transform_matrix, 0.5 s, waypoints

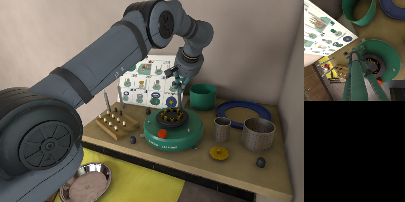R 830 -9 183, 42 37 -83, 25 -93 -29, 19. Base. Camera 118 -268 523, 77 44 -46, 45 -89 -11
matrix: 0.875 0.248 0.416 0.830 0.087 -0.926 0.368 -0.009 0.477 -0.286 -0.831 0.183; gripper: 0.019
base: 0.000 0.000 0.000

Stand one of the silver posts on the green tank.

matrix: 0.777 -0.364 0.513 0.827 -0.445 -0.895 0.039 -0.001 0.445 -0.259 -0.857 0.182; gripper: 0.011
